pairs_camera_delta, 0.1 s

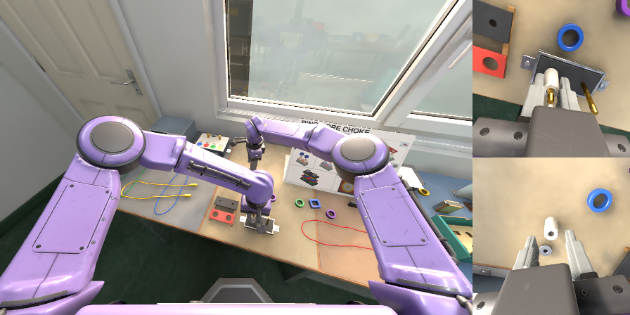R 74 31 741, 1 68 73, 14 72 -68, 39. L 64 221 591, 0 68 73, 99 9 -9, 21. Base. Head 0 47. Camera 1391, 0 -68 -73

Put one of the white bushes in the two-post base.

R: position x=+0 y=+6 z=+7 | L: position x=+0 y=+0 z=+0 rotation rx=-0.1 ry=+0.0 rz=+0.0 grip=-5 | head pan=+0.1 tilt=+0.0
